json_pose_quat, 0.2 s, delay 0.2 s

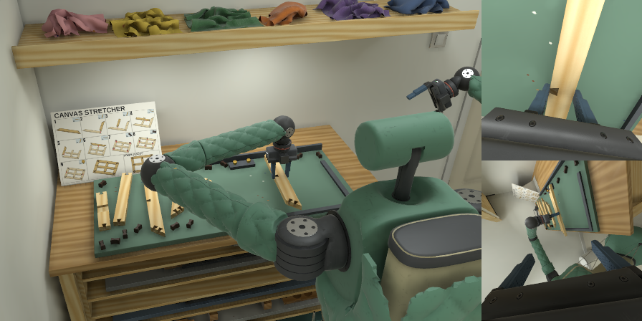R 631 -420 360, 3 86 -50, -10 -50 -86, 110. L 700 73 105, 0 0 -100, -5 -100 0, 44. Base. Camera -743 615 1168, 81 -22 -55, -25 -97 0
{"right": {"position": [0.631, -0.420, 0.360], "rotation": [0.498, -0.865, 0.053, 0.011], "gripper": 0.110}, "left": {"position": [0.700, 0.073, 0.105], "rotation": [0.001, -1.000, 0.023, 0.000], "gripper": 0.044}, "base": [0.000, 0.000, 0.000]}

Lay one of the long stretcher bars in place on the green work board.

{"left": {"position": [0.676, 0.067, 0.105], "rotation": [0.002, -0.985, 0.172, 0.001], "gripper": 0.033}}
